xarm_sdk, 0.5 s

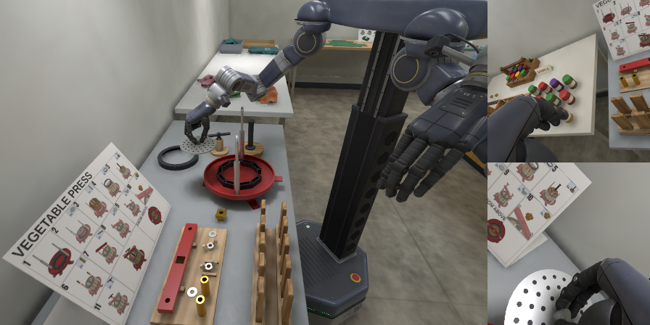R 522 -215 213, 1 0 -100, 97 -26 1, 7, tips 15 37 124, 25 60 125, 6 59 125, -10 43 56, -22 42 51. L 365 420 426, 0 0 -100, -100 0 0, 96, tips 15 12 123, 21 -106 124, 4 -106 125, -13 -107 122, -28 -104 102. Base. Camera 755 598 666, -38 -74 -55, -89 45 1
right.set_servo_cartesian([521.5, -214.7, 212.6, 179.3, 0.1, 75.0])
right.set_gripper_position(63)
right.move_thumb(15.4, 37.1, 124.3)
right.move_index(24.7, 59.6, 125.2)
right.move_middle(6.3, 58.9, 124.9)
right.move_ring(-10.1, 43.3, 55.8)
right.move_little(-22.0, 42.0, 51.2)
left.set_servo_cartesian([365.0, 420.5, 426.0, 179.8, -0.1, -90.0])
left.set_gripper_position(850)
left.move_thumb(15.0, 12.0, 123.1)
left.move_index(21.1, -105.7, 124.2)
left.move_middle(4.0, -106.2, 125.3)
left.move_ring(-12.6, -106.9, 121.5)
left.move_little(-28.2, -104.4, 102.2)
base.move(0.0, 0.0, 0.0)

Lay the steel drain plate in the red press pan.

right.set_servo_cartesian([430.2, -169.1, 180.5, 179.7, 0.3, 55.5])
right.set_gripper_position(0)
right.move_thumb(17.1, 50.4, 120.0)
right.move_index(22.8, 51.5, 122.4)
right.move_middle(6.0, 52.1, 122.0)
right.move_ring(-10.2, 43.6, 55.6)
right.move_little(-21.4, 41.5, 51.5)
left.set_servo_cartesian([365.0, 421.0, 425.5, 179.9, -0.1, -90.0])
base.move(-0.2, 0.1, 0.0)
